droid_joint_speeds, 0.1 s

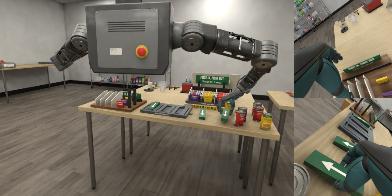R joints 40 76 -68 76 -53 62 79, 429 -484 49, 0 0 -100, 18 98 0, 35, tips 16 23 125, 21 73 125, 4 72 125, -12 72 121. L joints 47 53 -31 113 50 -90 36, 564 296 334, 0 0 -100, -100 0 0, 96, tips 15 12 123, 21 -106 124, 4 -106 125, -13 -107 122. Torso joints 396. Base. Camera -834 -244 431, 95 21 -24, 21 -98 0

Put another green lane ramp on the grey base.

[0.12, 0.15, 0.05, 0.35, -0.11, 0.01, 0.32, 0.79, 0.000, 0.000, 0.000, 0.000, 0.000, 0.000, -0.002, 0.010, 0.000, -0.007, 0.010, 0.008, 0.00, -0.01, 0.00, 0.00, 0.00, 0.00, 0.00, 0.00, 0.000, 0.000, 0.000, 0.000, 0.000, 0.000, 0.000, 0.000, 0.000, 0.000, 0.000, 0.000, 0.000, 0.000, 0.000, 0.00]
